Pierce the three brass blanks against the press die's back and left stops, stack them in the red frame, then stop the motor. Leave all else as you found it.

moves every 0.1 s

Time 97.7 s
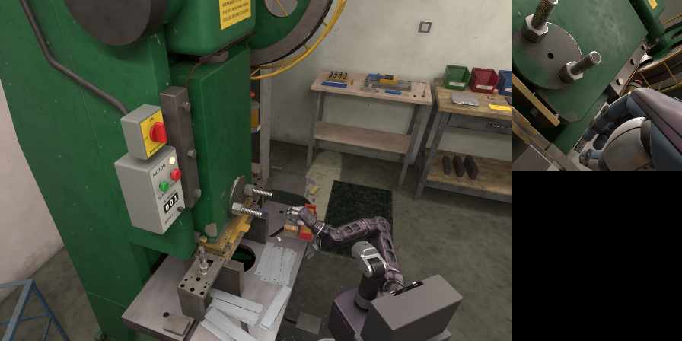C535 R535736506420532551471405513007t512529605i520550606m505549605r492534555l482533550e636762509

R554512535493501486500e577493477
R554516534492501486500e571497471
R553521532491502486500e562498467
R550528530491503486500e553500466
R547534527490503485500
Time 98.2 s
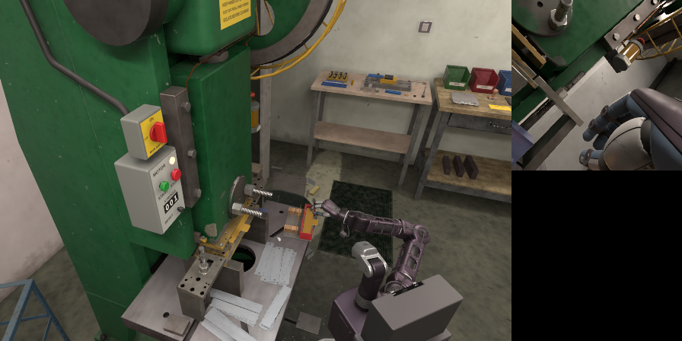C535 R564747522433557547449418527007t512529605i520550606m505549605r492534555l482533550e670760494

R543542524490503485500
R538548520490503486500
R530555515490504486500
R523560510490504486500
R516564505491504487500
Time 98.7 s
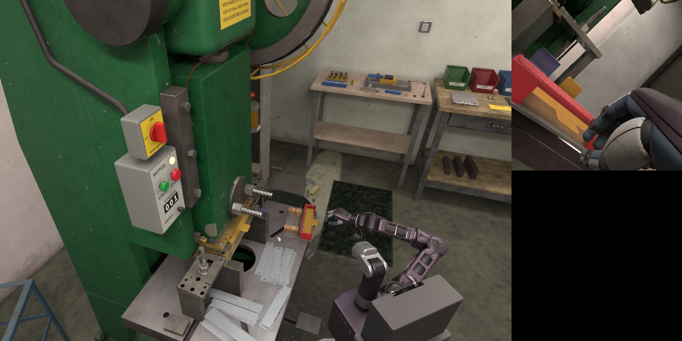C535 R585774532453580538433440544007t512529605i520550606m505549605r492534555l482533550e682766484

R511565501492504488500
R506566498492504490500
R501566496492505491500e499511503
R497567493492505491500e493511509
R495565491493504491500
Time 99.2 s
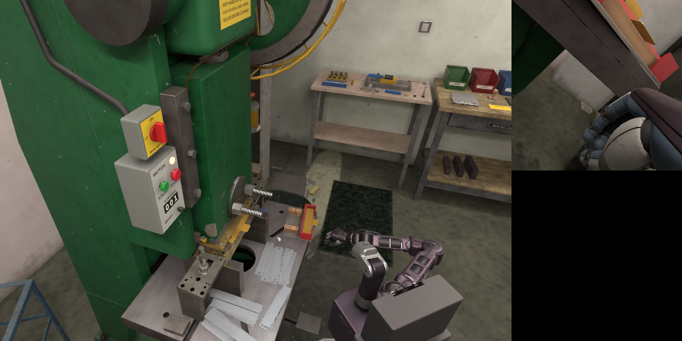C535 R588810530471592528428460557007t512529605i520550606m505549605r492534555l482533550e682773486

R494566490493504492500
R492566489494505493500
R489565487494505494500
R488565485494505494500e478527515
R488564485494505494500e475530513
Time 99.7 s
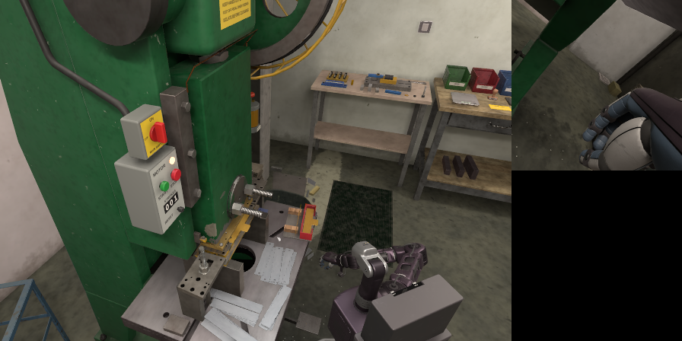C535 R585845523485597518430476567007t512529605i520550606m505549605r492534555l482533550e671787494

R487564484494505494500e473534510
R486564483493506495500
R485562482494506495500
R485563481494506496500
R485563481494506496500e469538495
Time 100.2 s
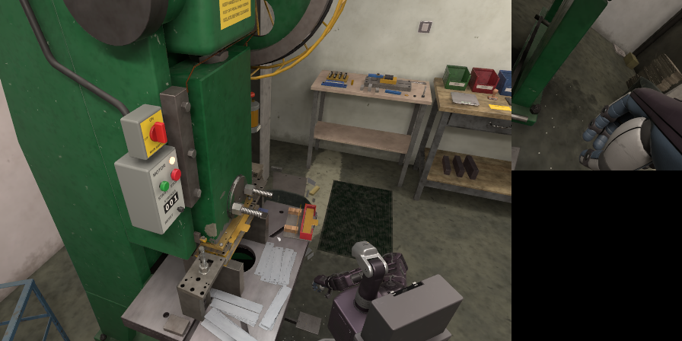C535 R577879513495600508436491576007t512529605i520550606m505549605r492534555l482533550e655808497

R485562480493506496500e468537492
R485562479493507496500e467538487
R486561479494508497500e467537482
R486560479494507497500e467535478
R488555481494506498500e469531477
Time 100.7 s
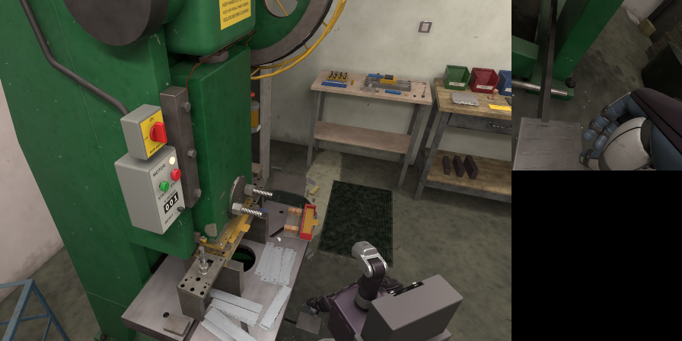C535 R570913502501600495446505584007t512529605i520550606m505549605r492534555l482533550e636828489

R492546486496505498500e474525478
R496537493498503499500e480518481
R499531498e483514484
R500528500
R501530499m501501501
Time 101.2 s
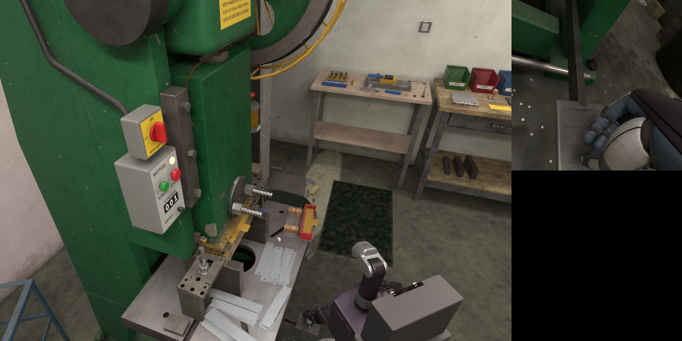C535 R567931498502600491450508586006t512529605i520547605m505549604r492534555l482533550e625837479

R502531499i500503501
R503529498i501504501
R504521497i501506502
Rm500504502
Ri501507503
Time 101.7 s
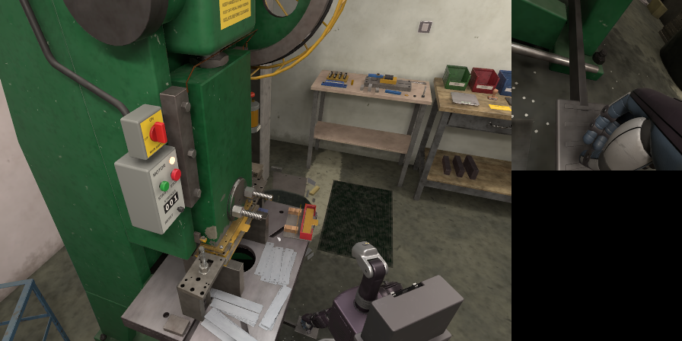C535 R566939498501600492450508586004t512529605i519546603m505547604r492534555l482533550e618841473

Ri501508504m500504503
Ri501509504m500505503
R505510497i502510504
hold
Ri502511503m501505502
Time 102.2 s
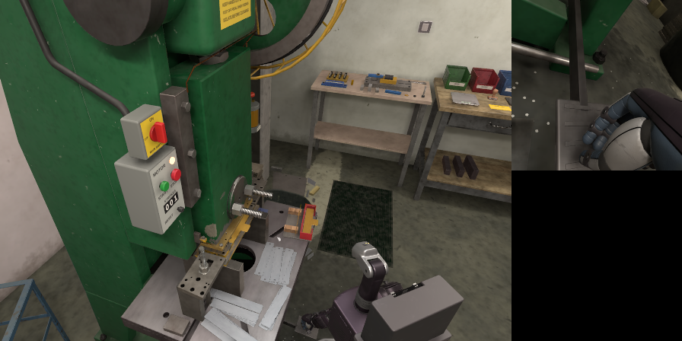C535 R566940498501600492450508586005t512529605i519546605m505549605r492534555l482533550e618841473

R504504498t500491500i502521502m501515502
R504489498i502524501m500517501
R504474498t500492500i501525501m500518501e525487523
R502465501i501525501m500516502e525482526
R503459505500499499500i501521501m500512502e526479525
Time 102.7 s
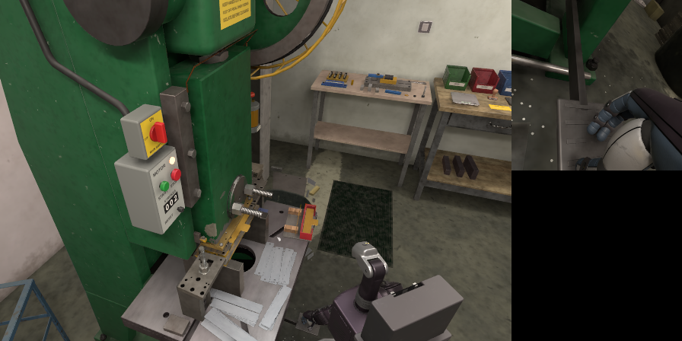C535 R567928497502600492450508586030t512521605i520563605m505563605r492534555l482533550e627836481

R507450512503496500500e531473527
R511441519505493501500i500492501m500495500e536466528
R514438522506493502500i500485501m500491500e538463525
R514437523506493503500i499486500m500491499e537461520
R515437522506492503500i499492499e537459516
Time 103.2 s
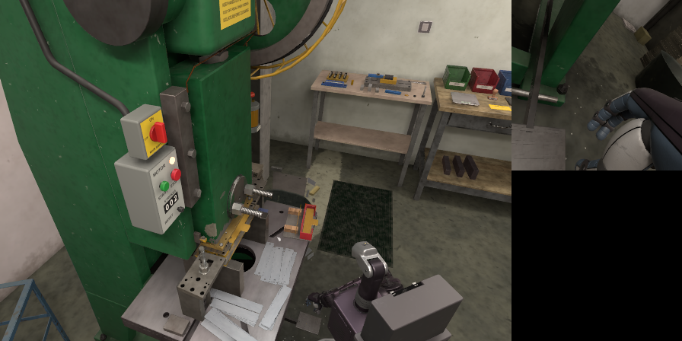C535 R573898507499600501441499581029t512520605i520562606m505561606r492534555l482533550e645820494

R515437521507493503500e536458512
R515436520507493504500i500499500e536457508
R514436520506493504500
R514435519506494504500
R514435518506495505500
